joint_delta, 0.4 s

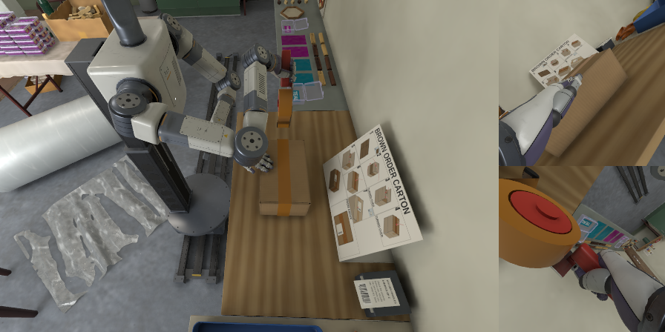R joints 74 12 -74 106 -148 71 109, 584 117 1147, 98 12 -14, -18 68 -71, 0, tips 44 73 93, 19 34 79, 6 29 77, -8 25 76, -18 27 78. L joints 38 10 -96 107 -24 -76 80, 386 -147 859, 38 -19 -90, -81 41 -43, 29, tips 56 -104 74, 27 -143 97, 4 -153 102, -18 -144 98, -40 -123 86. Torso joints 761. Base. Camera 428 -713 1719, -5 56 -82, 100 2 -5

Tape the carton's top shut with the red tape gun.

R488653558608571460475500t503512485i500500498m500502498r499501498l504498493 L502498506491538501488485t500500500i500503503m501512512r501505506l500499498 T499
